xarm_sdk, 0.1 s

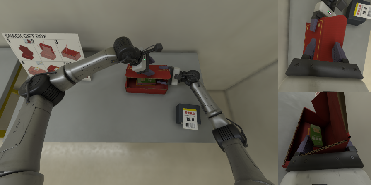R 571 -126 134, 24 95 -17, 74 -6 67, 75. L 538 -53 259, 8 -62 -78, -99 5 -13, 50. Head 0 69. Camera 216 0 752, 36 0 -93, 0 -100 0
right.set_servo_cartesian([571.1, -126.3, 133.6, 104.5, -45.9, 155.3])
right.set_gripper_position(676)
left.set_servo_cartesian([537.6, -53.1, 259.0, -170.2, -37.4, -98.7])
left.set_gripper_position(456)
head.move(0.1, 68.8)

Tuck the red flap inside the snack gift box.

right.set_servo_cartesian([571.3, -126.4, 134.4, 105.0, -46.3, 155.1])
right.set_gripper_position(587)
left.set_servo_cartesian([536.2, -53.4, 234.4, -171.0, -36.2, -97.9])
left.set_gripper_position(455)
head.move(0.0, 68.8)
